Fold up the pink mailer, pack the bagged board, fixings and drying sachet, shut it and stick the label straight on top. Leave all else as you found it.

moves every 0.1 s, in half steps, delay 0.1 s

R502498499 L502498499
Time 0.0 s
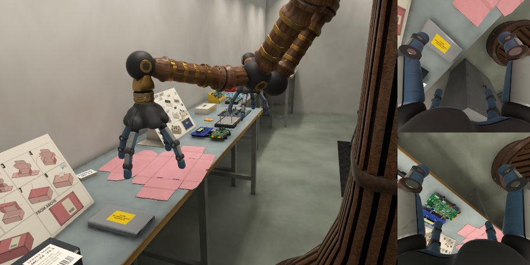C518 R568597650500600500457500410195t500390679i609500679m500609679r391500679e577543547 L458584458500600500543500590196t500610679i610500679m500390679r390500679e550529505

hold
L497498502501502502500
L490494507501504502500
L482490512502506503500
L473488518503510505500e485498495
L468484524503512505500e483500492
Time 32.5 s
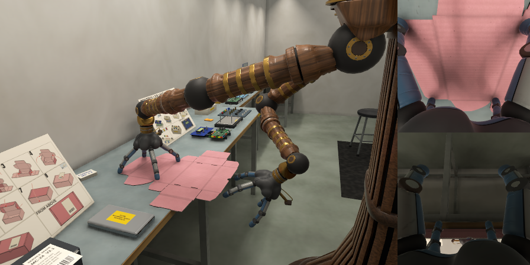C518 R540661521434569529426449456195t500390679i609500679m500609679r391500679e581576596 L437639562499600500593501536196t500637659i639501661m500362661r361500661e500539483

R481424510499500498500t500504501i495500502m500495502r505500502e488462529
R485420510t500508503i488500504m500488504r512500504e489462527 Lt500498501
R481420510499500498500t500513504i480500505m500480505r520500505e489462527
R476420511501500497500t500515504i476500505m499477505r524500505e490460528 Lr505500502
R471426514499500496500t500522503i466500503m499466503r534500503e492460527
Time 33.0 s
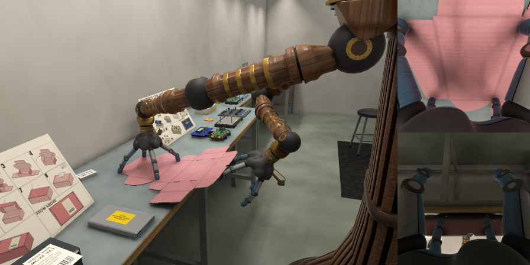C518 R534638524436571528425451456168t500404683i591500684m501591684r410499684e577563605 L437639562500600500593501536196t500636658i638501662m500362662r361500661e500539483

R467434519498500497500t500522501i467500500m499468500r532501500e495458529 Li498498501r505500503
R466444520497500495500t500517499i476500498m500476498r523501498
R466452520498500494500t500482495i530500494m500532493r467501493
R465458523498500494500t500495496i512500494m500515493r485501493 Lm502501500
R464464521497500495500t500510496i503500495m499507493r492501492
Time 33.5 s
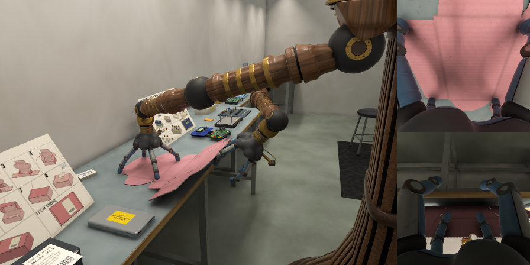C518 R525623530440575527423454457153t500411681i582500682m500583682r418499682e576553613 L437639562500600500593500536196t500636659i638501662m500362662r361500661e500539484

R464466521497500495500t500515497i493500496m500493496r504501493e502466525 Lr505501503
R465470523497500492500t500498499i507500499m500506500r491501496e503466522 Lm502500500
R462472523497500492500t500485500i517500500m500515501r480501498e504470521 Lt500500502
R462476523497500495500t500491500i504500500m500503501r490501500e506474520
R463480524496500493500i504500500m500502500r490501500 Lr506501503
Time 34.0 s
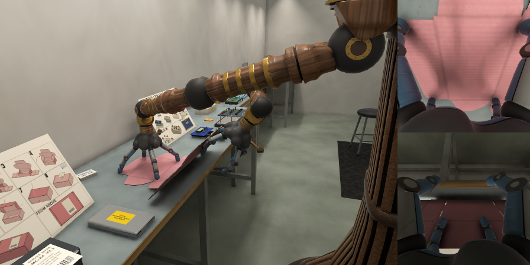C518 R515615536444579525420457458152t500414679i584500679m500585679r413500676e577545618 L437639562500600500593500536196t500637659i638501662m500362662r361500661e500539484

R465484523497500492500 Li499497501
R465488523497500492500t500495500i507500500m500507500r489501501 Lt500499500
R465492523496500493500t500500499i501500500m500501500r496501502
R467494522494498492500t500498500i502500500m500502500r497501502e507482514
R467494522496498491500t500503500i499500500m500499500r502501501e503480512 Li497498502
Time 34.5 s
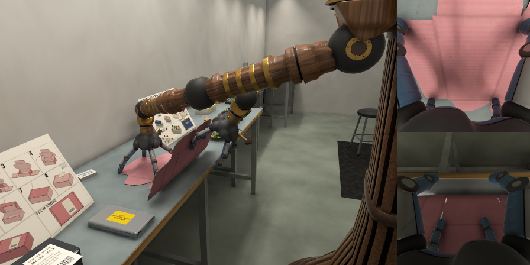C518 R506612542450584522417461460152t500414679i586500679m500586679r407500678e579541622 L438639562500600499593500536196t500637659i639500661m501362661r362500662e500539484

R467498522497500492500i498500500m500498500r506501501e501484509 Li497498502
R470500520496500493500t500504500i496500500m500497500 Lt500498501m501501501
R472502519496498493500i496500500m500496500r506500501 Li496498502
R470504520497498492500i496500500m500495500r505501500 Lm500501501r505501503
R473506520497498492500t500501500i496500500r504501500
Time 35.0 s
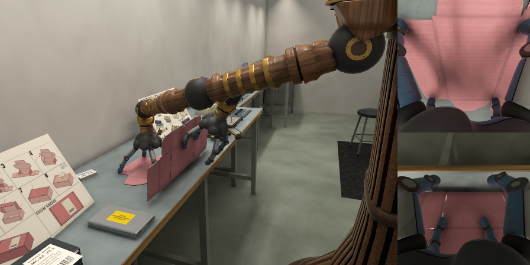C518 R498612548457588520414467461145t500417679i582500679m500582679r416499679e579538623 L438639562500600499593500536196t500637659i639499661m500361661r362500661e500539483

R473508518496500493500t500502500i496500500m500495500r504501500
R475508517497500495500t500503500i496500500m500495500r505501500
R474508515497498495500t500505500i496500500m499495500r505501500e496494498 Lm501502501
R476510514497500495500t500503500i495500500m499496500r505501500e496496498 Li497499502
R477512513498500497500t500504500i495500500m499496500r505501500e495500496 Li497500502r506501503
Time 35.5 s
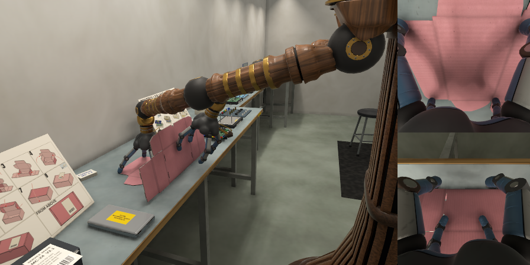C518 R491614552461591517413470462134t500422679i577500679m501575679r424499679e578537623 L438639562499600500593501536196t500637659i638499661m500361661r361500661e500539483

R479514512498500497500i495500500m499496500r505501500
R479512512497500495500t500504500i495500500m499495500r505501500 Lm502502501
R481514510497500495500t500505500i495500500m499496500r504501500 Lt500498501r506501503
R482516512499500496500t500505500i495500500m499496500r504500500
R483516511499500496500t500505500i495500500m500496500r504500500
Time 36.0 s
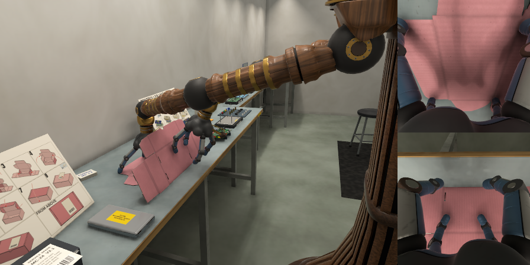C518 R485618555465592516412473462121t500428679i570500679m500569679r431500679e577538622 L437639562499600500593501536196t500637659i639500661m500362662r362501661e500539483

R485516510497500495500t500505500r503500500 Li496499503
R491512508t500505500 Lt500498501
Rt500505500i492500499m499492500r508500500 Li495499503
Rt500512498i481500496m499481497r519500497 Lr506500503
Rt500501500i501500500m499501500r499501500 Lm501501500
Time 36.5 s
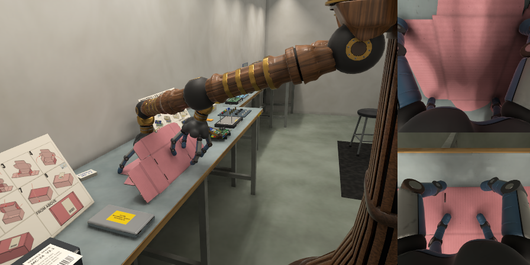C518 R483620557467593514411474462109t500435679i563500679m501563679r438499679e577539622 L437639562499600499593501536196t500637658i639500661m500362662r362501661e500539483

Ri506500501m499507501r492501501
Rt500494501m499515502r485501502
Rm499511501r488501501
R499498498t500502500i499500500m499503500r497501500 Li495498503m501500500r506499503
R509490492502500503500t500505499i493500499m500493499r507500499 Lm500499500
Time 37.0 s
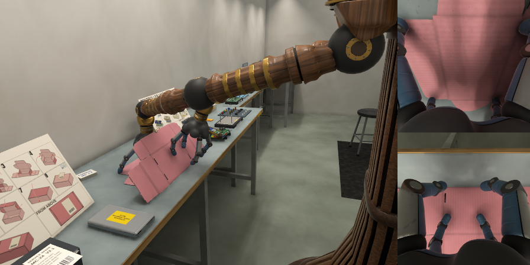C518 R483620557467593514411474462113t500435679i565500679m500567679r433500679e577539622 L437639562499600499593501536196t500637658i639500661m500363662r362501661e500539483

R523478485504500507500t500512498i483500497m500481497r519500497e501488504 Lt500498502i494498503
R537474476503500508500t500519496i471500493m500469493r532500493
R543474474503500508500t500524493i466500489m500465489r536500489
R547478474503498508500t500496502i508500503m500509503r492500503 Lt500499501
R551480476502498506500t500490504i517500506r483500506e512498511 Lm501502501
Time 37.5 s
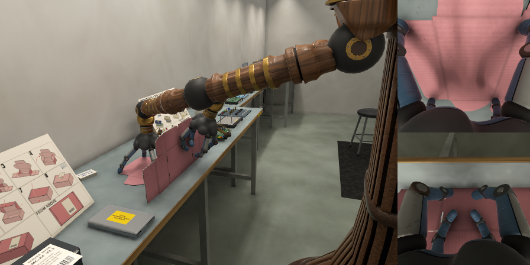C518 R493613551460590517414469461057t500457674i534500672m500534672r466500672e580537624 L438639562499600500593501536196t500636659i638499662m500361661r362500661e500539483

R552482477499500506500m500523508r476500508e513498513 Li495500503
R551484479499498506500t500499502i506500502m500505502r491501503 Lt500500501
R552484477499498506500t500502500r499500500 Lt500500501
R553482479499498506500t500502500i498500500r503500500 L505516497t500499500
R552480480498498504500t500503499i496500499m500496499r505500499e514500510 L506486494t500499500e495490496
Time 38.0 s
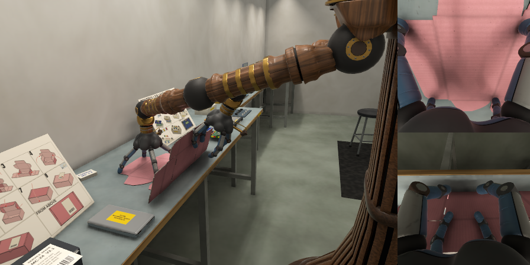C518 R508608545454587515416463460088t500447679i553500679m500554679r446500679e584538628 L438639562500600500593501536196t500636660i638500661m500362661r362500662e500539482

R547476481498498504500t500511497i485500496m500485496r516500496e512496511 L505452489502502499500e478472471
R546464482497498502500t500501500i499500500m500498500r502500500e512492511 L501428466506506498500t500501499i498500501r501500501e460468426
R543454481496496501500t500503501i497500501m500497501r504500501e512488514 L500422435509510496500i503501498m499500500r496500498e456472393
R534444482494496502500t500501502i500500502m500500502r500500502e512482514 L497428416511514495500i504501497r495500497e464478380
R527438487493496500500i497500501m500496501r504500501e513478516 L496436411513516494500m499499500e473482383
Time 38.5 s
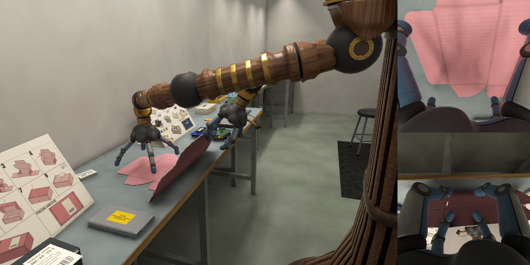C518 R519597541451586510419458459076t500452679i547500679m500548679r453500679e588535632 L437623550501600505596498529196t500636659i636500663m500362662r364500663e489531458

R525438491493496500500t500505500i495500500m500495500r504500500e513478516 L496442411513514494500i503500499e482486390
R522442493491496501500t500507498i490500497m500490497r510500497e515482516 L495442412511514495500e493488395
R509458499491494504500t500516494i477500491m500477491r523500491 L496440411511516495500e495486402
R497474507489492509500t500501500i500500501m500499500r501500500 L496440411513516494500i499500500m500501500r499500500
R486488512489490512500t500500502i501500503m500501503r498500503 L501442411516516495500t500499501m500502500
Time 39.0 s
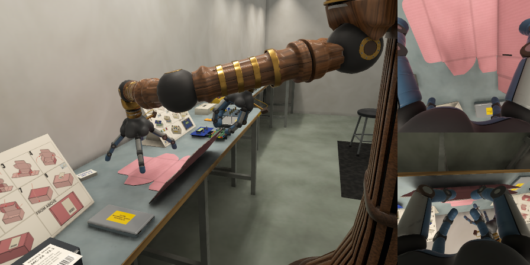C518 R522584539449586501422453459047t500465676i531500674m500532674r469500675e591531635 L436609529505599516598493516196t500637659i639500662m500361662r364500663e486527432

R478498514488490515500t500497502i504500503m500504503r496500503 L507446409516516495500t500498502i497500501m500503501r503500501
R473506518486488519500t500510496i485500494m500485494r515500494 L514456416520516494500i497500502m500503502r503500502e522512406
R473508520486488519500t500502500i498500500m500498500r502500500 L522470428523518495500t500491505i487500508m500513508r514500508e528520412
R483506514491492511500t500503499i495500498m500495498r505500498 L527480439524516496500t500497503i495500502m500505502r504500501e530528422
R494502506t500511496i484500493m500484493r516500493 L529486450521514496500t500496505i496500501m500504501r503500501
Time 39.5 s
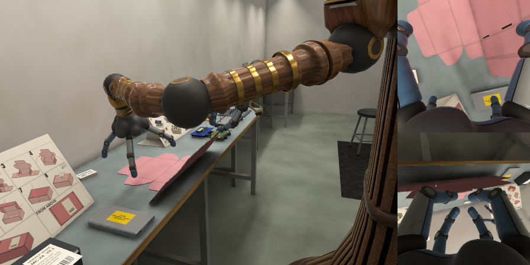C518 R515584543437577485434438458045t500466677i530500676m500530676r470500676e610538643 L440597506512593535599488497196t500630663i628500667m500372668r372500668e494531398

Rt500499502i504500503m500504503r495500503 L527492458521512496500t500501501i498500501m500502501r502500501
Rt500504499i494500498m500494498r506500498 L526496464521510496500t500497504i495500504m500505504r505500504
Rt500492504i513500506m500514506r486500506 L528498467521510496500t500495504i495500504
Rt500496502 L530496469519510497500t500494504i494500504m500506504r506500504
L531498470519510497500t500494505i494500504m500506504r506500504e533534466
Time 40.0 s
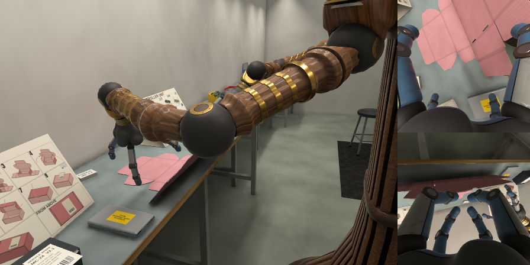C518 R515585543437576485434438458045t500467678i530500677m500531677r469500677e611538643 L448595496519584551598487484196t500626668i624500670m500376670r376500670e505542383

L531498470519512497500t500493505i494500504m500506504
L530498469519512497500t500496503i495500503m500505503r505500503
L528498470521510498500t500495503i495500503m500505503r505500503
L528498470521510498500t500496502i495500503m500505503
Ri501500500 L530500469519510497500t500494504m500505503r504500503
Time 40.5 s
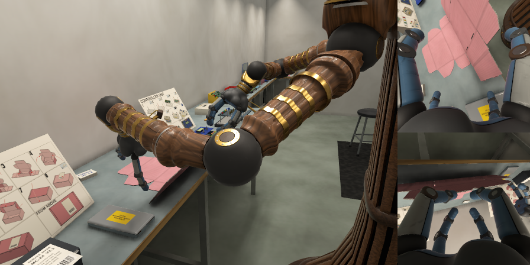C518 R515585543437576485434438458050t500465679i534500679m500535679r465500679e611538643 L455595489526574563596490473196t500619674i617500675m500383675r383500675e513550376

L531500470519510497500t500494504i496500503m500505503r504500503
L529498471519512497500t500495503i496500503m500505503r506500504e528528488
L529498471519512497500t500496502i495500503m500505502
L526498471518510498500t500497501i493500501m500505501r507500501
L518498481512506497500t500497501m500504500
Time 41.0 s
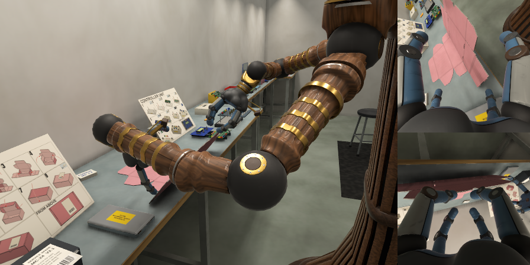C518 R515585543437576485434438458050t500465679i535500679m500535679r465500679e611538643 L463594480534559573592495461196t500611678i609500679m500392679r391500679e525562370

Lt500497501i497500500
Lt500497500
Lt500496502i491500503m500509503r508500503
Lt500499500i500499500m501500500r499500500
Li501500500m500499500
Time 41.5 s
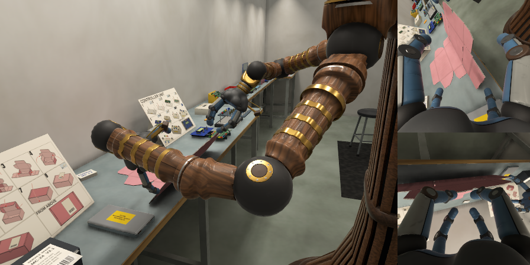C518 R515585543437576485434438458050t500465679i535500679m500535679r465500679e611538643 L464594479536557574591495460188t500606680i602500680m500398680r398500680e526563370

R504498499 L504498502
R506498501 Li502500499
hold
hold
hold
hold
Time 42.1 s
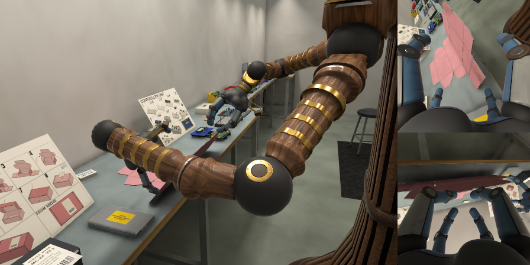C518 R515585543437576485434438458050t500465679i535500679m500535679r465500679e611538644 L464594479536557574591495460195t500607679i607500679m500393679r394500679e526563370

Lt500501500i501500500m500498500
Lt500502500i502500500m500497500r498500500
Lt500503500i503500500m500497500r497500500
Li503500500m500498500
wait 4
R511516498502500506500 Lt500499500i498500501m500502501r502500501
R517532496505500511500t500506498i491500497m500491497r509500497 Lt500492502i488500504m500511504r511500504
R507536500t500502500i498500500m500498500r502500500 L504498502t500498500i498500500m500502500r502500500
R494534506502500503500t500504501i496500501m500496501r504500501e507518496 Lt500497499i497500499m500503499r503500499
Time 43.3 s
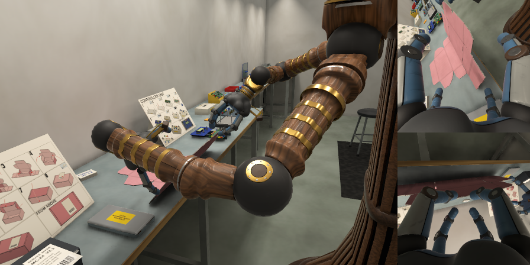C518 R516590543434574487437435456042t500469678i530500677m500530677r470500677e614544643 L464594479536557574591495460189t500605680i603500681m500396681r397500681e526563370

R485532510t500502501i498500502m500499502r501500502e502512496 Lt500499499i500500498
R481532510t500504501i496500501m500497501r504500501e502512496 Lt500497500i498500499m500501499r502500499
R479532512t500506500i494500500m500495500r506500500e502512496 Lt500496500i496500500m500503500r504500500
R482528512t500505498i492500497m500492497r508500497e501508497 Lt500496500i496500500m500504500r504500500
R491518508t500514493i479500490m500479490r521500490e501506497
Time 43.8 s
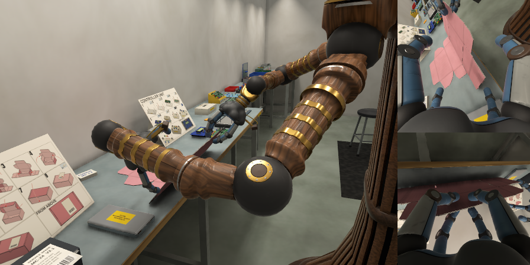C518 R511599545433573487438435456035t500474679i527500679m500528679r473500679e615547642 L464594479536557574591495460185t500602679i601500679m500398679r399500679e526563370

Rt500503498i496500498m500496498r504500498e499502498 Li497500501m500503501r503500501
R503498501t500507497i490500495m500491495r510500495 Lt500488502i480500503m500519503r520500503
Rt500509496i487500493m500488493r512500493 Lt500499500i499500500m500500499r501500500
Rt500495503i509500504m500507504r492500504 Lt500491502i485500502m500515502r515500502
Rt500491505i513501507m500512507r487500507 Lt500506498i510500497m500491497r490500497
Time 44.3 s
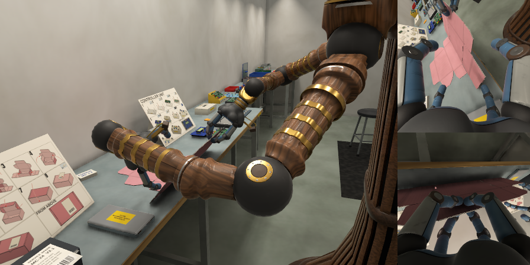C518 R510600546433573487438435456009t500485674i513499673m500513672r487500673e615548642 L464594479536557574591495460168t500595680i591500681m500408681r409500681e526563370

Rt500488506i516502507m500515508r484500508 Li508500498
Rt500501502i506501503m500507503r494500503 Lt500506498
Rt500505500i499500500m500501500 Lm500495499
Rt500507499i498500499r502500499
Rt500506499r502500499
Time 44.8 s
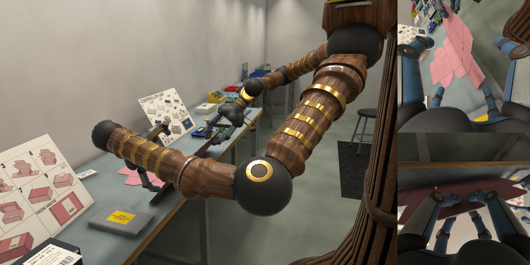C518 R510600546433573487438435456026t500480679i525500679m500526679r474500679e615548642 L464594479536557574591495460178t500599679i598500679m500401679r402500678e526563370

Rt500505500
Rt500504500
Rt500504500
Rt500505500
Rt500505500
